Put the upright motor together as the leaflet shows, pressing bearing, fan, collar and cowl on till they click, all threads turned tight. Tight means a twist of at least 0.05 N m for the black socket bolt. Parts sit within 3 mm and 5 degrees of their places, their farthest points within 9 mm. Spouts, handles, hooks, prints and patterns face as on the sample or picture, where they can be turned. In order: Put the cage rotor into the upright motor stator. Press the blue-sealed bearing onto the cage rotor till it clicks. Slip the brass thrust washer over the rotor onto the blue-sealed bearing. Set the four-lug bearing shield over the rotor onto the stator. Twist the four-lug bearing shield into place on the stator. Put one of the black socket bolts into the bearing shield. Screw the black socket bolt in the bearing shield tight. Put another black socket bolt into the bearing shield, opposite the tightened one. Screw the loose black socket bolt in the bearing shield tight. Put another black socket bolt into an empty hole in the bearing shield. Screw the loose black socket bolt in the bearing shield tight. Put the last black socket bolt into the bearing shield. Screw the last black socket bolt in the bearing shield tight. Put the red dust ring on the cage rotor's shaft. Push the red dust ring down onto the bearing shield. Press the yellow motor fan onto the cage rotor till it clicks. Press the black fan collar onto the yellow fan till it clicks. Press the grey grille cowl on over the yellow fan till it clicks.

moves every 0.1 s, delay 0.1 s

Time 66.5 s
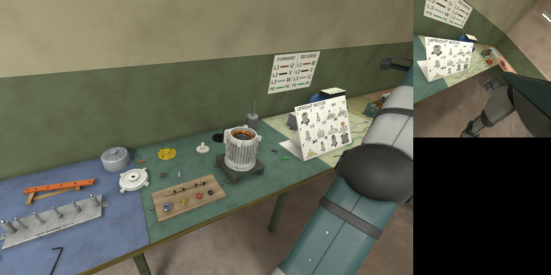C533 R645558372500600500574500567096t515488623i521606624m504606625e568551299 E479533

hold
R500498500
R500494500e500494500
R500489500e499487499
R500483500e499481499
R500479500e501480501
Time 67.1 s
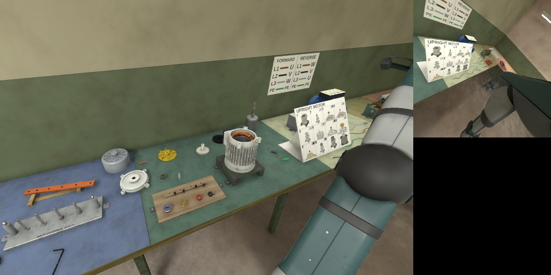C533 R645558372500600500574500567096t515488623i521606624m504606625e568552300 E479533

R500475500e503482503
R500475500e504483503
R500476500e503482503
R500479500e500479500
R500480500e499478499
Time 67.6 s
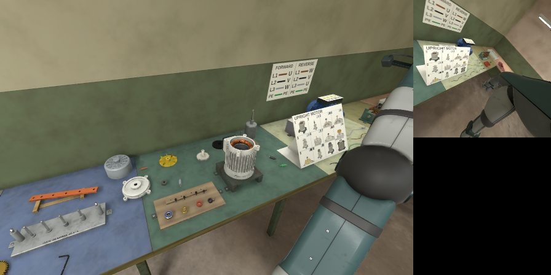C533 R645557372500600500574500567096t515488623i521606624m504606625e569553301 E479533

R500479500e500479500
R500478500e501480500
R500480500e499479499
R500480500e499479500
R500479500e500479500
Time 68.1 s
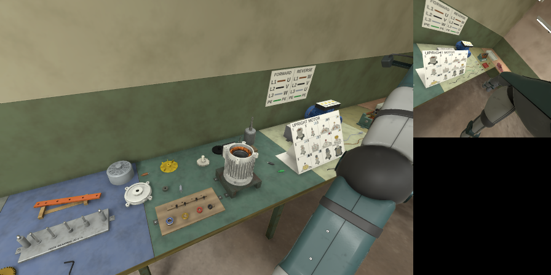C533 R645557372500600500575500567096t515488623i521606624m504606625e569553301 E479533

R500479500e500479500
R500480500e499479499
R500479500e500479500
R500479500e500478500
R500479500e500479500
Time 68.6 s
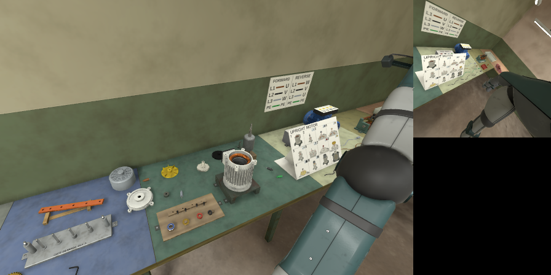C533 R645557372500600500575500567096t515488623i521606624m504606625e569553301 E479533

R500479500e500479500
R500481500e498477498
R500486500e495474495
R500491500e496482496
hold
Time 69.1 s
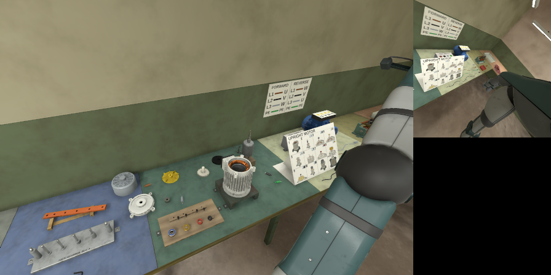C533 R645558372500600500575500567096t515488623i521606624m504606625e568552300 E479533

hold
hold
B500500497
B500500489
B500500478
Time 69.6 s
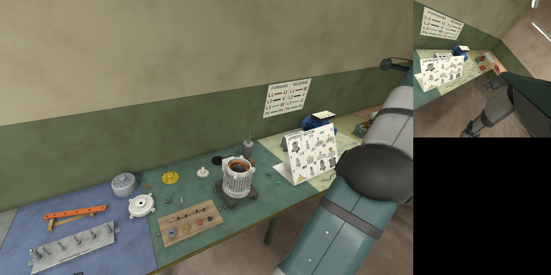C533 R645559372500600500575500567096t515488623i521606624m504606625e568551300 E479533

B500500467
R501500499 B500500458
B500500450
B500500442
R500499499 B500500435
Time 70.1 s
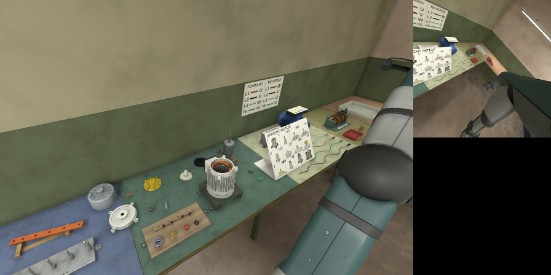C533 R645559372500600500575500567096t515488623i521606624m504606625e567551300 E479533

B500500429
B500500425
B500500422
B500500419
B500500418
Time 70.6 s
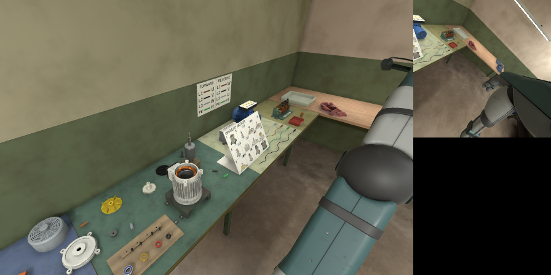C533 R645559372500600500575500567096t515488623i521606624m504606625e566551300 E479533

B500500419
B500500421
B500500425
B500500429
B500500435
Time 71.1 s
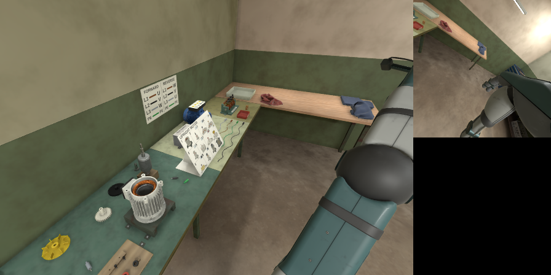C533 R645559372500600500575500567096t515488623i521606624m504606625e566551300 E479533

B500500442
R500500500 B500500450
B500500459
B500500468
B500500478
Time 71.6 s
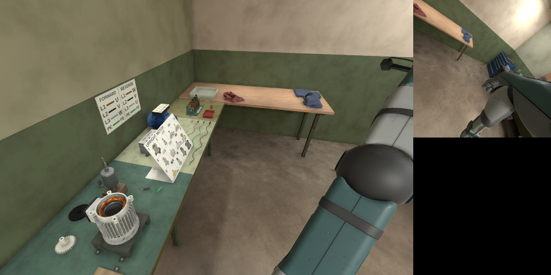C533 R645559372500600500575500567096t515488623i521606624m504606625e567551300 E479533

R499500500 B500500488
R499500501 B504500496
R499499501 B514500499
B529500497
B544500495
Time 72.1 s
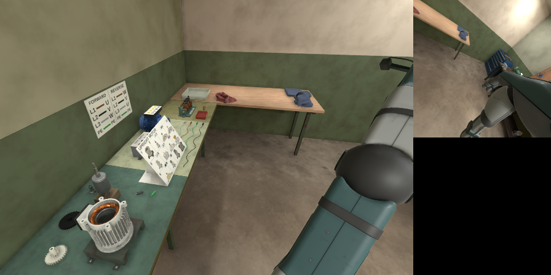C533 R644558373500600500575500567096t515488623i521606624m504606625e568551299 E479533

B554500493
B558500492
B556499492
B550500493
B540500495
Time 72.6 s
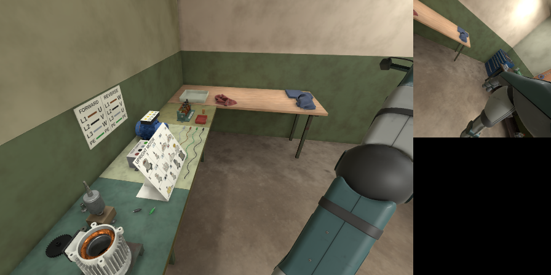C533 R645559372500600500575500567096t515488623i521606624m504606625e569551297 E479533

B527500497
B512500497
hold
hold
hold
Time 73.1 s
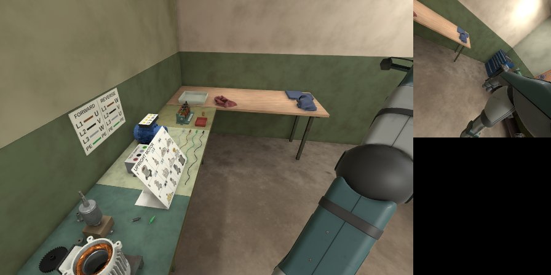C533 R645558372500600500575500567096t515488623i521606624m504606625e567551300 E479533

hold
hold
hold
hold
hold
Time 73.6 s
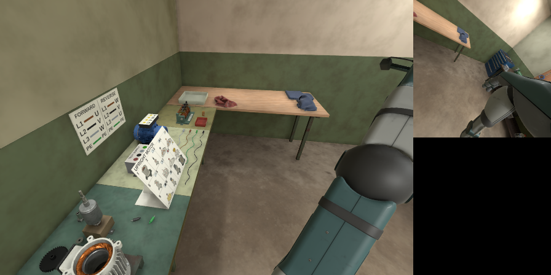C533 R645558372500600500575500567096t515488623i521606624m504606625e568551300 E479533

hold
E502501
E515505
E539512
E571522
E602532
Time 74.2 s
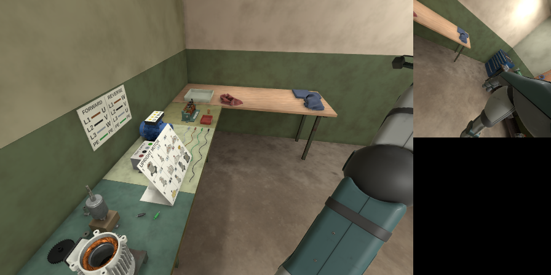C534 R653558364500600500578500562096t515488623i521606624m504606625e572550296 E482534

E629541
E647546
E656549
E654549
E643545
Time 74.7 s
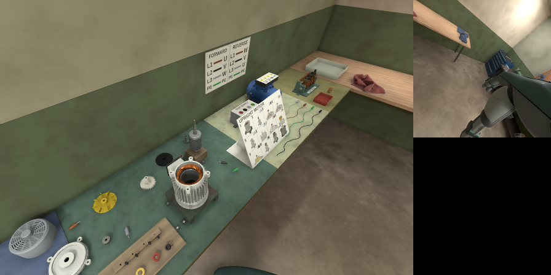C546 R707553244500600500600500501096t515488623i521606624m504606625e601545239 E520546

E622538
E593529
E558518
hold
hold
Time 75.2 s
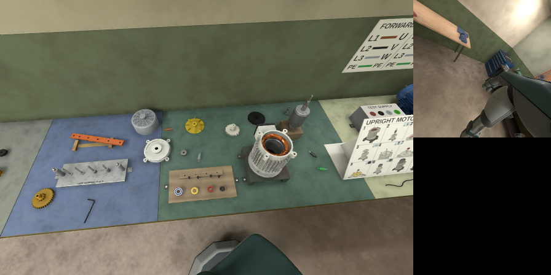C557 R679548124500600500582500443096t515488623i521606624m504606625e591540182 E556557

hold
hold
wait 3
Ri499500500m500496500
Ri497500500m500476497
Ri496500500m501450480
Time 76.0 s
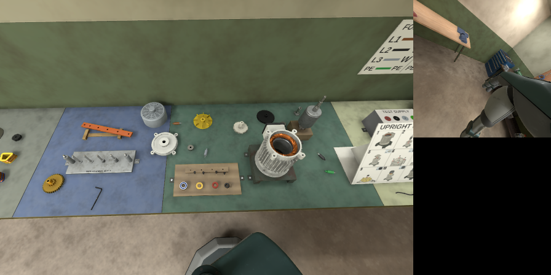C558 R675548117500600500580500440096t515488623i521606624m504603625e589540178 E558558

Ri495500500m502446456
Rm502467457
Rm501488474
hold
Rm500499495
